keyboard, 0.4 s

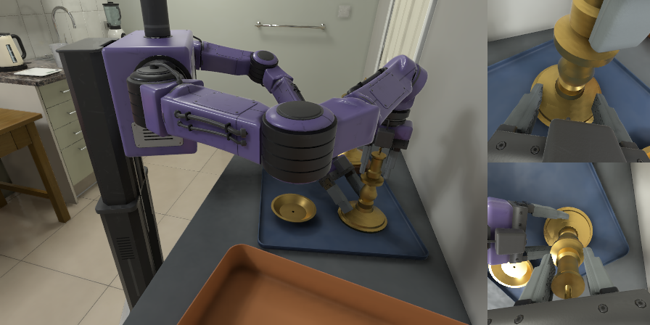R 312 351 577, 0 100 0, 90 0 -44, 41. L 295 461 598, 51 58 -63, -78 0 -63, 72. Base. Camera 1351, 0 50 87, 100 -1 0

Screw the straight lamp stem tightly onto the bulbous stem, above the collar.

R> q3 x17 L> x1
